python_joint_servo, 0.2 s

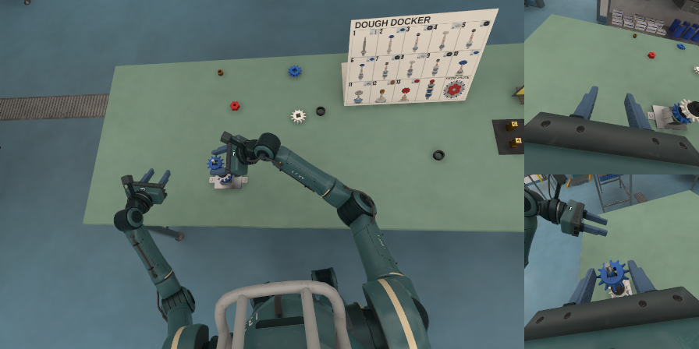R joints 57 6 -46 76 -108 62 -30, 568 112 185, 21 81 -54, 97 -26 -1, 57. L joints 24 18 11 97 39 -73 153, 608 317 128, 79 -28 -55, -35 -94 -1, 48. Torso joints 396. Base. Camera 184 -68 1074, 33 5 -94, -23 -97 -13
right.servo_j([0.996, 0.113, -0.801, 1.319, -1.881, 1.088, -0.529])
right.gripper.move(0.057)
left.servo_j([0.424, 0.306, 0.194, 1.692, 0.683, -1.272, 2.675])
left.gripper.move(0.048)
torso.move(0.396)
base.move(0.000, 0.000, 0.000)

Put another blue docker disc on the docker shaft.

right.servo_j([0.951, 0.115, -0.815, 1.297, -1.883, 1.046, -0.578])
right.gripper.move(0.047)
